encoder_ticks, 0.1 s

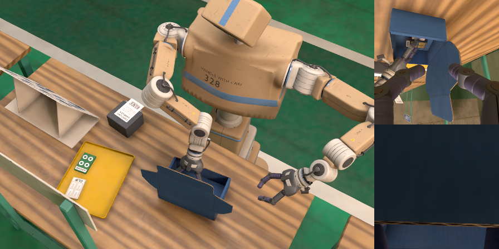R joints 95 -12 -120 89 -66 -27 102, 441 -26 877, 53 0 -85, 0 100 0, 50, tips 0 -34 146, 0 32 146. L joints 117 66 -115 106 -43 29 -17, 434 260 1069, 24 -67 -71, 94 33 1, 29, tips 0 23 146, 0 -22 146. Torso joints 528. Base. Camera 1107 272 2333, -53 -23 -81, -40 92 0
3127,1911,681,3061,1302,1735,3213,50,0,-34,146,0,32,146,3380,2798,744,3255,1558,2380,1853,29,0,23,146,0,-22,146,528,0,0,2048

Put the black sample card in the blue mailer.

3127,1914,682,3063,1303,1737,3211,36,0,-32,146,0,28,145,3379,2797,744,3253,1558,2381,1853,29,0,24,146,0,-22,146,528,0,0,2048
